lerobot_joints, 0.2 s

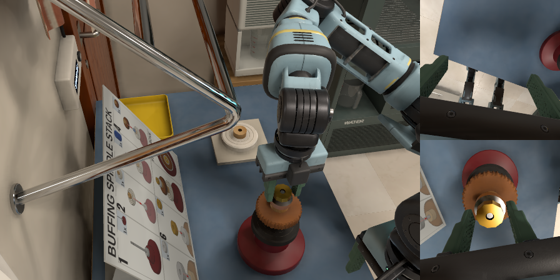R joints 156 47 -109 118 -65 87 162, 429 -206 196, 0 -1 -100, -99 11 0, 45. L joints 149 22 -87 100 -61 98 -100, 428 57 276, 0 0 -100, 0 -100 0, 110. Torso joints 361. Base. Camera 730 188 828, -25 -65 -72, -94 34 2
{"right_j1.pos": 156.3, "right_j2.pos": 46.7, "right_j3.pos": -108.7, "right_j4.pos": 117.7, "right_j5.pos": -65.0, "right_j6.pos": 87.0, "right_j7.pos": 162.2, "right_grip.pos": 41, "left_j1.pos": 149.1, "left_j2.pos": 22.3, "left_j3.pos": -87.4, "left_j4.pos": 99.9, "left_j5.pos": -61.3, "left_j6.pos": 98.2, "left_j7.pos": -99.7, "left_grip.pos": 100, "t1.pos": 360.6, "forward.pos": 0.0, "left.pos": 0.0, "turn_left.pos": 0.0}

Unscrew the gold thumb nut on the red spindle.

{"right_j1.pos": 156.3, "right_j2.pos": 46.7, "right_j3.pos": -108.7, "right_j4.pos": 117.7, "right_j5.pos": -65.0, "right_j6.pos": 87.0, "right_j7.pos": 162.3, "right_grip.pos": 7, "left_j1.pos": 149.1, "left_j2.pos": 22.3, "left_j3.pos": -87.4, "left_j4.pos": 99.9, "left_j5.pos": -61.3, "left_j6.pos": 98.2, "left_j7.pos": -99.7, "left_grip.pos": 100, "t1.pos": 360.7, "forward.pos": 0.0, "left.pos": 0.0, "turn_left.pos": 0.0}
